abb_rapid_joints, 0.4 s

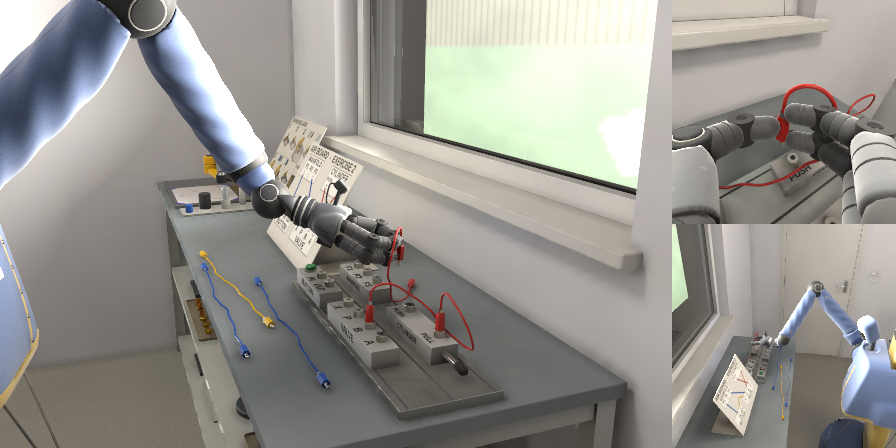R joints 138 6 -141 114 -72 -33 -52, 905 -162 170, 87 -38 -32, -42 -91 -4, 4, tips 0 -16 159, 15 10 161, -15 13 162. Torso joints 375. Base. Camera 573 -1284 538, 18 95 -27, 98 -19 -1
MoveAbsJ [137.6,6.4,-141.4,114.0,-72.2,-33.0,-52.0], vmax, fine, tool0;
g_MoveTo 4.5;
Set_thumb [0.0,-15.7,159.2];
Set_index [15.2,9.5,161.4];
Set_middle [-15.2,13.0,161.6];
Set_torso [375.4];
Set_base [0.0,0.0,0.0];

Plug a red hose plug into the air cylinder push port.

MoveAbsJ [133.5,7.2,-143.9,113.7,-71.9,-37.0,-50.2], vmax, fine, tool0;
g_MoveTo 0.0;
Set_thumb [0.0,3.4,146.3];
Set_index [15.2,-6.5,150.5];
Set_middle [-15.2,-6.0,150.6];
